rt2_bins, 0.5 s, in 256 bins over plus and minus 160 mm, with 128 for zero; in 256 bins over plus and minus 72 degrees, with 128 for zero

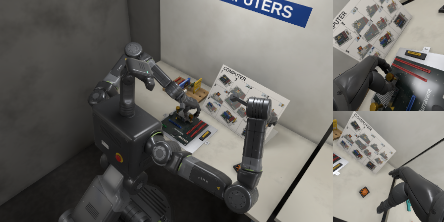R 341 -443 334, 0 0 -100, 100 0 0, 96, tips 15 -12 123, 21 106 124, 4 106 125, -13 107 122, -28 104 102. L 439 -47 67, -1 0 -100, -84 54 1, 34, tips 15 -22 124, 23 -71 125, 6 -71 125, -10 -40 66, -22 -39 59. Base. Camera -424 -666 1110, 53 49 -69, 69 -72 1

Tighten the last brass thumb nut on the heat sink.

0 128 127 128 128 128 128 0 128 128 128 128 128 128 128 128 128 128 128 128 128 128 128 129 128 128 127 128 228 165 128 128 128 128 128 128 128 128 128 128 128 128 128 128 128 128 128 128
